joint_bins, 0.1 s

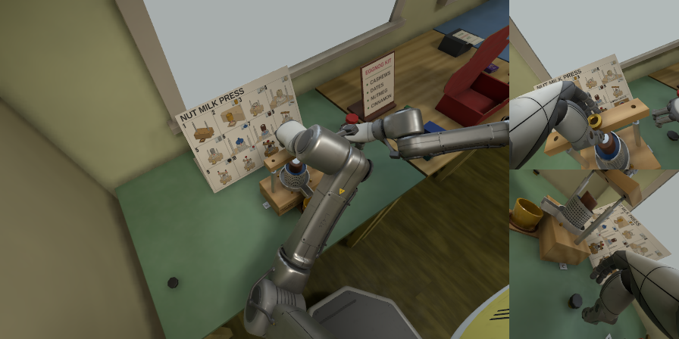R joints 31 52 -65 104 21 -27 25, 617 -180 69, 28 3 -96, 60 77 20, 59, tips 12 13 134, 26 88 135, 7 88 135, -11 44 71. L joints 27 13 -40 120 -2 -93 63, 595 30 242, 16 -26 -95, -98 -13 -13, 29, tips 15 -26 134, 27 -71 135, 7 -71 135, -11 -47 60. Torso joints 888. Base. Camera 238 307 789, 53 -20 -83, -46 -89 -7

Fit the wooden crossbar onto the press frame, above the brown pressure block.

128 128 128 128 128 128 128 144 128 128 128 128 128 128 128 128 128 128 128 128 127 128 128 128 127 129 128 34 128 128 128 128 128 128 128 128 128 128 128 128 128 128 128 128
